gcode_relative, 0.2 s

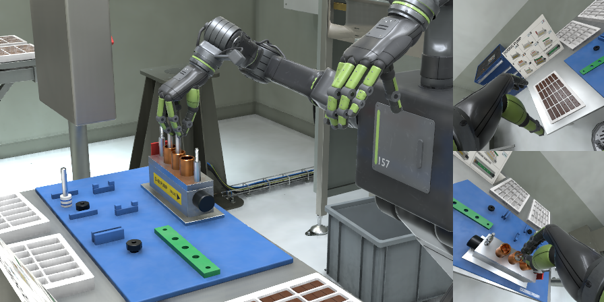R 410 -344 176, 4 -3 -100, 100 -2 4, 0, tips 15 38 124, 24 49 125, 6 57 125, -10 43 56, -22 42 51. L 371 208 343, 0 0 -100, -100 0 0, 96, tips 15 12 123, 21 -106 124, 4 -106 125, -13 -107 122, -28 -104 102. Base. Camera 1031 991 625, -46 -83 -32, -87 49 -1

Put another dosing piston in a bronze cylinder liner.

T1 G91 G1 X-0.2 Y0.0 Z-5.5
